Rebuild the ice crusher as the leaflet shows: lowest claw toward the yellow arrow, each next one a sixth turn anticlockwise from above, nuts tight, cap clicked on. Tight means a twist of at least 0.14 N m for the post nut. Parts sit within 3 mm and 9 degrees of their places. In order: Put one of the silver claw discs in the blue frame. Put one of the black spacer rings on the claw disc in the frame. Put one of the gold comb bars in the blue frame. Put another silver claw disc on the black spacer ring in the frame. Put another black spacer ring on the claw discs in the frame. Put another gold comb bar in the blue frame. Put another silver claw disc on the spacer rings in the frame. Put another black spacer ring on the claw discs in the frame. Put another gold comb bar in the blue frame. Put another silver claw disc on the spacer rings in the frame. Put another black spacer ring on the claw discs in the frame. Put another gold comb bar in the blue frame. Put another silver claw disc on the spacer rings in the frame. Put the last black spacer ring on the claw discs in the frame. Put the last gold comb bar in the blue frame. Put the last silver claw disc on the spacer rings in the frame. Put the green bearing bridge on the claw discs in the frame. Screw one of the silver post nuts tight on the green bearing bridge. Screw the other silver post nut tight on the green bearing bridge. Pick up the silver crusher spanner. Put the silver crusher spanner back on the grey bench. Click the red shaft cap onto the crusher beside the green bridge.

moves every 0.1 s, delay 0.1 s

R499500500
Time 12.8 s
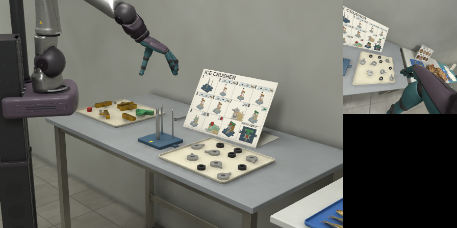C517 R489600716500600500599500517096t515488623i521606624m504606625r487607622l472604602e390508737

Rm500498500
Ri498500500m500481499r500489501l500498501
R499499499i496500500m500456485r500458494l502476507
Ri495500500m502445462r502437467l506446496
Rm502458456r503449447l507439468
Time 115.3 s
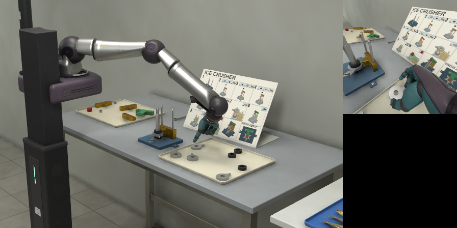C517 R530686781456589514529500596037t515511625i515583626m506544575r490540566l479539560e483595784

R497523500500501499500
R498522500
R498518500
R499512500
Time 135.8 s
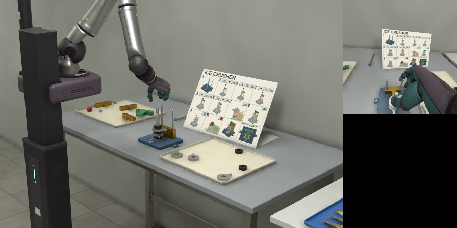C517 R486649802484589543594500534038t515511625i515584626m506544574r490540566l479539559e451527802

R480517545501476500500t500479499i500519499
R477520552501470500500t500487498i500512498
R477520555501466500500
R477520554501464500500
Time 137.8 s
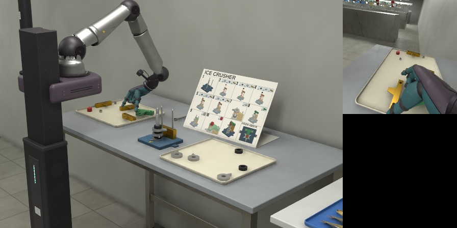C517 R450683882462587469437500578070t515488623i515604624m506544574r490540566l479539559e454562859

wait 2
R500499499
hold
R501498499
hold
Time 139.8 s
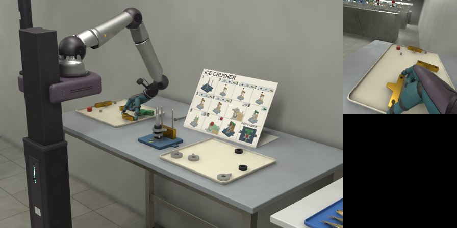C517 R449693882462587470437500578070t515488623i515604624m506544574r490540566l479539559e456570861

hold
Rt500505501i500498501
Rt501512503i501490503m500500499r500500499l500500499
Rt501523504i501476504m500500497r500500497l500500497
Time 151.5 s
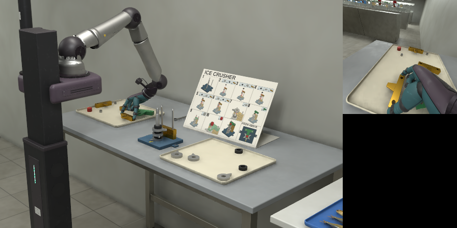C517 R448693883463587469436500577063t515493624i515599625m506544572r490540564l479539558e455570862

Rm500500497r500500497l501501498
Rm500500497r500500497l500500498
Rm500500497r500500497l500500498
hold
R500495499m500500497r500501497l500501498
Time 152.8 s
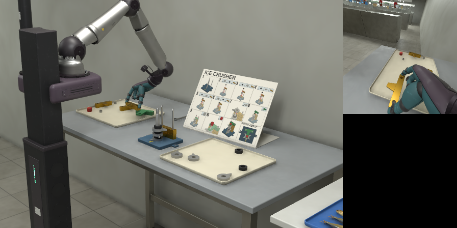C517 R459673867463588469435500576063t514493624i515599625m506545563r490542556l478542551e455554851

R536473446e512488474
R536473445e512490474
R536473446499499500500e512492475
R536473445499498500500e512494475
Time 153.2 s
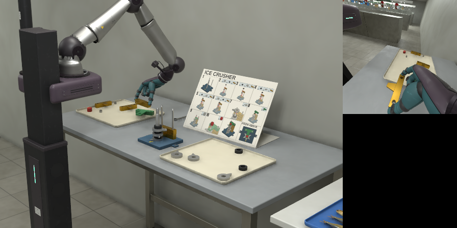C517 R471664848464588469435500576063t514493624i515599625m506545563r490542556l478542551e459549842

R536473446t503533502r500501500
R536473446
R536473446500499500500
R536474446
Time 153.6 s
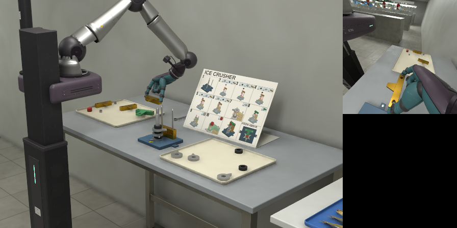C517 R485654829464588468433500575063t515493624i515599625m506545563r490543556l478542551e463548833

R535475447
R530484454499499500500e515509477
R522499465499499500500e516514481
R512509479
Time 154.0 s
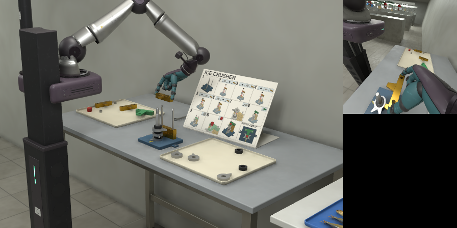C517 R496649812465588468433500574063t515493624i515599625m506545563r490543556l478542551e468550824

R505508491
hold
R499499500
hold
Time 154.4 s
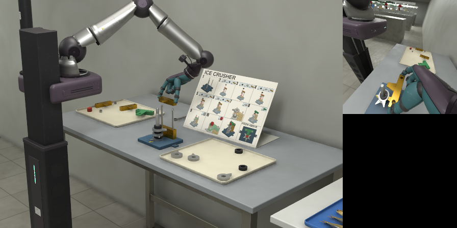C517 R498651810464588467432500574063t515493624i515599625m506545563r490543556l478542551e470553823

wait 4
R498498500
hold
hold
R499499500
hold
R499500500
R499503500499500501500
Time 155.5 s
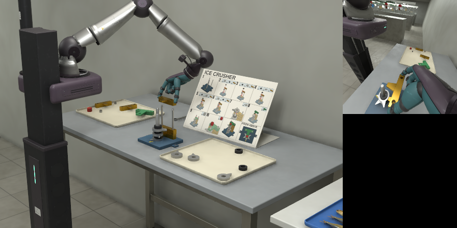C517 R497651810464588467432500574063t515493624i515599625m506545563r490543556l478542551e470553823

R499507501498499502500
R499508501
R499507500t504533502i501467501
R499506499
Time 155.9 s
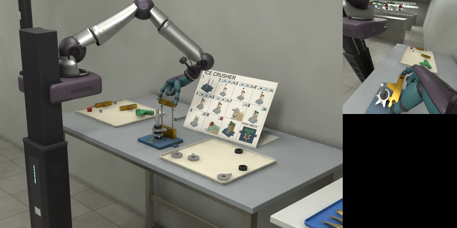C517 R497654810463586465432500573063t516493624i515599625m506545563r490543556l478542551e472556824

R499505499
R499505500
R499505500t500534502
hold
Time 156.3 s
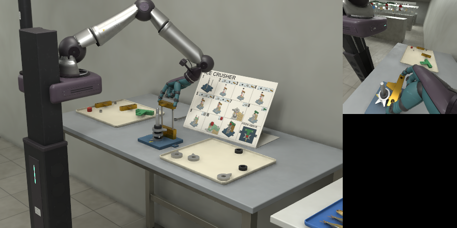C517 R497656810463586465432501573063t520493624i514598625m506545563r490543556l478542551e472557824

Rt495534502
hold
Rt493533501
hold
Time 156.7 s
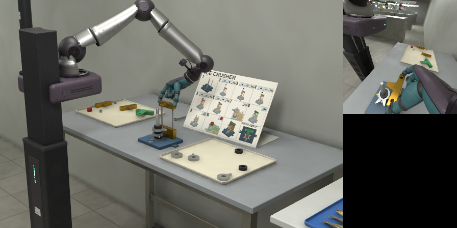C517 R497656810464586465432501573063t520493625i514599625m506545563r490543556l478542551e472557825

R499501499
R499493500t492533501i503466501
R499486500
R499485500
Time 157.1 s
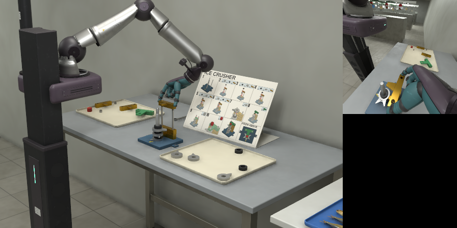C517 R498654810464586465432501573063t512494624i516599625m506545563r490543556l478542551e471556825

Rt503533502
hold
Rt506533502
hold
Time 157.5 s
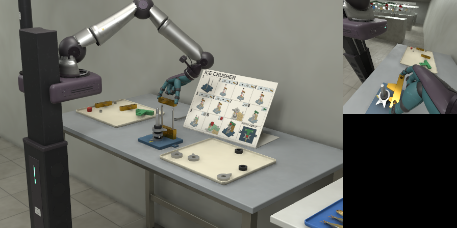C517 R497652810463586465432500573063t512493624i517599625m506545563r490543556l478542551e471554824

R499499499500501500500
R498501499500504500500t505533502i500466501
R498503498500507500500
R498505499500506500500
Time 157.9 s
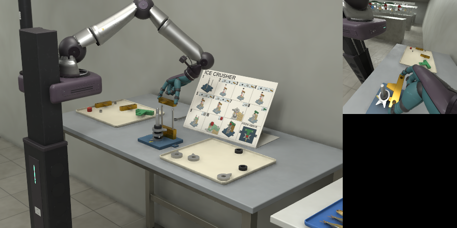C517 R497653810462586467435500576063t514493624i515598625m506545563r490543556l478542551e471555824

R499506499
R499506500
R499505500
R499505500
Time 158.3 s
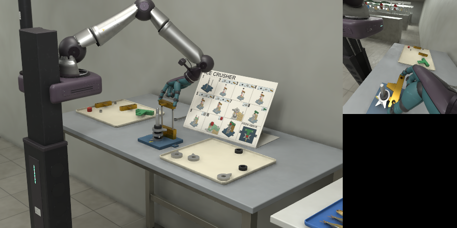C517 R497655810461586468437500578063t516493624i515598625m506545563r490543556l478542551e472556823

R499505500
hold
Rt497534502
R499503499
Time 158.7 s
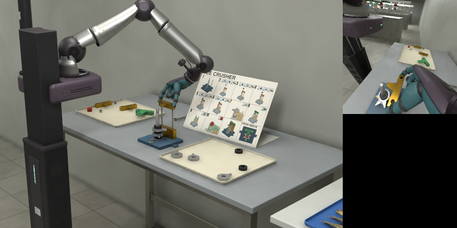C517 R497656810461586467437501577064t519493624i516598625m506545563r490543556l478542551e472557824

hold
hold
R499493499
R499486499t495534501
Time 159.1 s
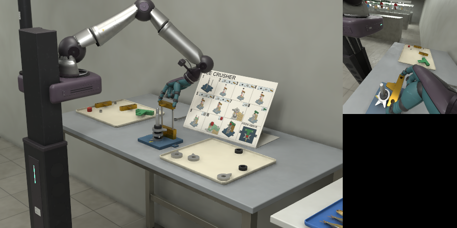C517 R497655810462586467437501577064t518493624i515598625m506545563r490543556l478542551e472556824

R499485499
Rt501534502
hold
hold
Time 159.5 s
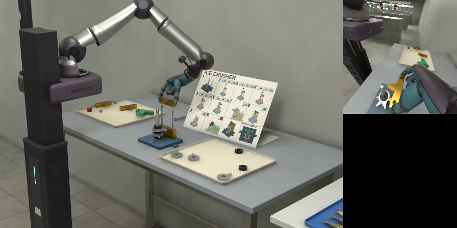C517 R497652810461586468437500578063t512493624i515598625m506545563r490543556l478542551e471554824

Rt504534502
hold
R499500499498498501500
R499503499497496502500
R499505500
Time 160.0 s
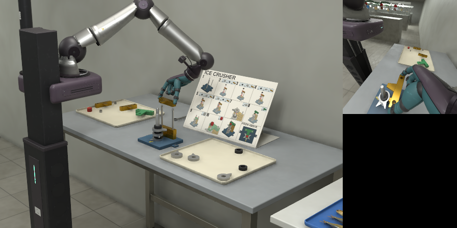C517 R497652810461586467436501577063t514493624i515598625m506545563r490543556l478542551e471555824

R498506500
R498505500
R498505500e503503497
R499505500
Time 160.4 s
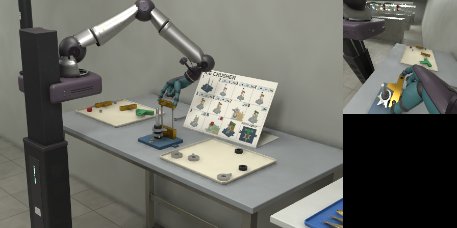C517 R497655810460585464434501575063t514493624i515598625m506545563r490543556l478542551e472557825

R499505500
hold
hold
R499503499
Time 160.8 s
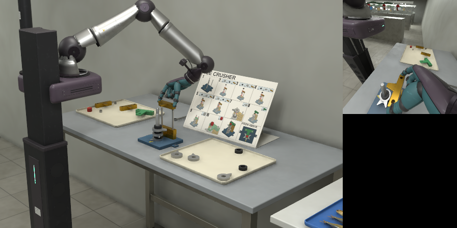C517 R497656810461585464434502575064t518493624i515598625m506545563r490543556l478542551e472557824

hold
Rt497534502i502467501
R499501499
R499493499
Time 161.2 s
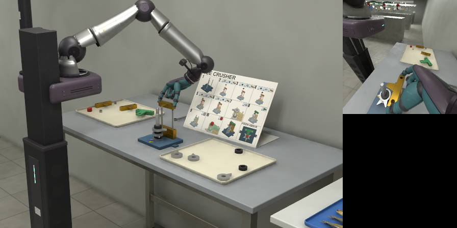C517 R497656810461585464434502575063t518493624i515598625m506545563r490543556l478542551e472557825

R499485499
R499485499
hold
R498495500
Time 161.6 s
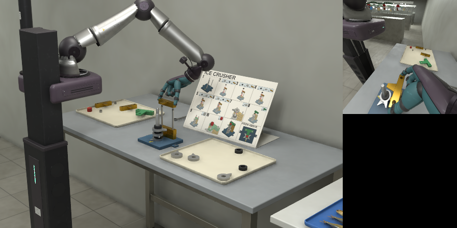C517 R497652810461585464434501575063t513493624i516598625m506545563r490543556l478542551e471555824

hold
Rt503534502
R499499500
R500501500
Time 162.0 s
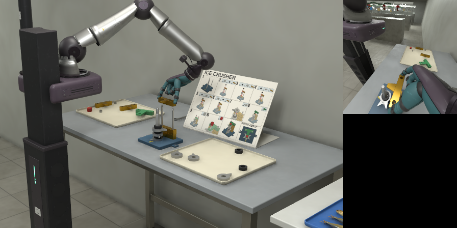C517 R497652810460585464434501575063t514493624i516598625m506545563r490543556l478542551e471555824

R500504501501500500500
R500506501
R499506500t504534502
R499505500
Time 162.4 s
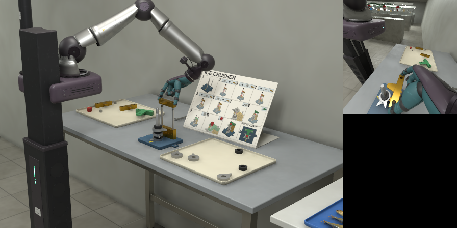C517 R497654810460585465434500575063t514493624i516598625m506545563r490543556l478542551e472557824

R499505500
R499505500
R499505500
hold
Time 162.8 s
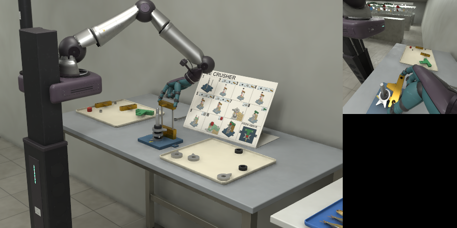C517 R497656810460585465434500575063t515493624i515598625m506545563r490543556l478542551e473558824

hold
R499499499
hold
hold
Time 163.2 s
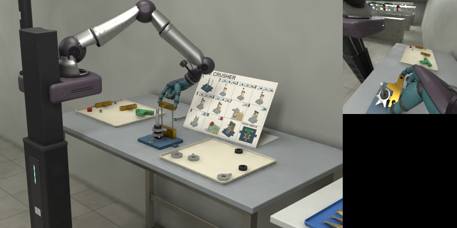C517 R497657810460585465434500575063t515493624i515598625m506545563r490543556l478542551e473558824

hold
R499512500
R499525500
R499535500
R498537499
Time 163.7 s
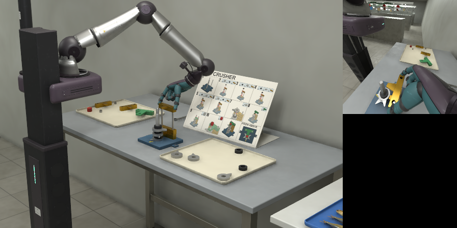C517 R497664810460585465434500575063t515493624i516598626m506545563r490543556l478542551e475563825

R498536500e509529505
R498535500e508531507
R499527500
R499518499
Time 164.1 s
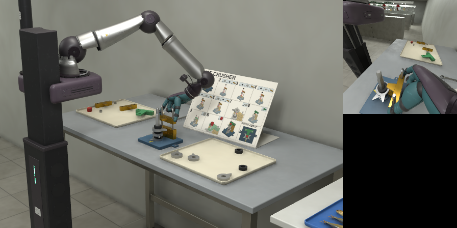C517 R497675810460585465434500575063t515493624i515598625m506545563r490543556l478542551e478574826

R499508499
Rt504534502i500467501
hold
hold
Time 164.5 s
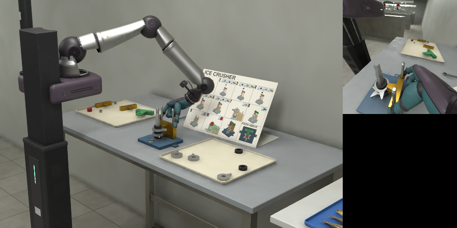C517 R497679810460585465434500575063t515493624i514598625m506545563r490543556l478542551e479575826

R499499500500500500500t503526503i501475502
R499498500t501508502i500492502
Rt500499500i500501500
R499496500t500497500i500503500
R499490500t500496499i500504499
R499482500t501497499i501506498m500499505r500498503l500499501
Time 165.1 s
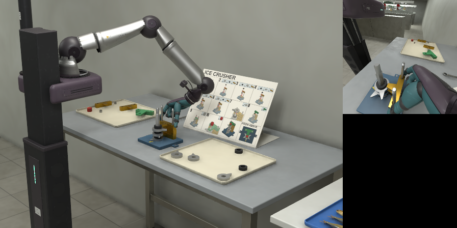C517 R497678810460585465434500575068t514490624i514601625m506545563r490543556l478542551e478575827

R499469500i501504499m500498507r500497504l501498505
R498457500m500499509r500498506l500499504
R499447500m500500506l500499503
R498443499m500501504l500500502e485462499
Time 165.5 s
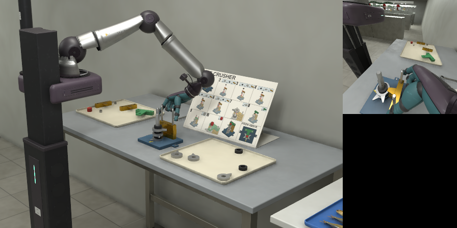C517 R497664810461585465434500575072t515487623i515606624m506543572r490540562l478540556e475565828

R499449499r500500502e486467497
R499459499m500500502r500500502l501500502
R499476500m500500501r500500502
R499489500r500500502l500500502
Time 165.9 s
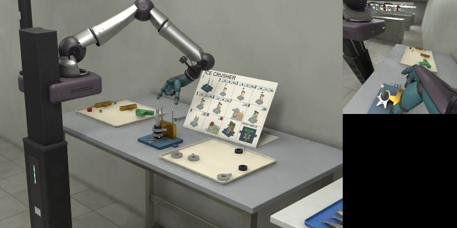C517 R497650810461585465434500575072t515487623i515606624m506543574r490540564l478540558e470555827

hold
Rl500500501
hold
R499500498500501500500t500511502i500494502
R503502491500505500500t500517502i500488502
